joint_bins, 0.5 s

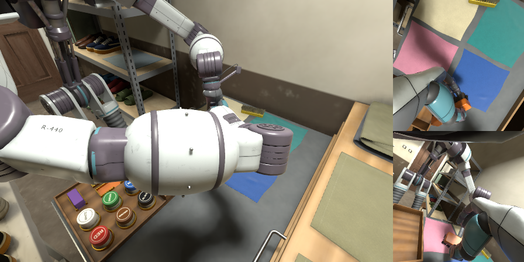R joints 80 25 -79 67 135 -93 -101, 615 2 211, -38 33 -86, -64 58 50, 62, tips 21 16 153, 30 99 155, 6 99 155. L joints 51 46 -58 117 47 -73 -162, 625 99 149, 65 -58 -50, 38 -32 87, 33, tips 22 -29 153, 30 -82 155, 5 -83 155. Torso joints 527. Base. Camera 804 -412 606, -39 66 -64, 87 50 -2

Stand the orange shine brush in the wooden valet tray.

128 121 129 124 126 129 130 133 128 128 128 128 128 128 128 128 128 127 128 128 128 128 130 128 39 128 128 128 128 128 128 128 128 128 128 128 128 128
